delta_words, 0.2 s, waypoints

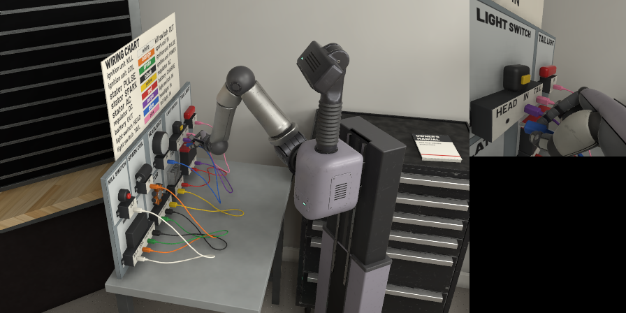R -171 886 1674, -68 64 35, 21 -29 93, 2, tips 13 27 104, 15 47 105, 6 38 52, -9 36 47. Base. Camera 1122, 0 49 87, 100 1 0

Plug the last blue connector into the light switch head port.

R left 7 away 1 tipaway 0 close 2t503508498i499493498m500500501r500500500 B500500500
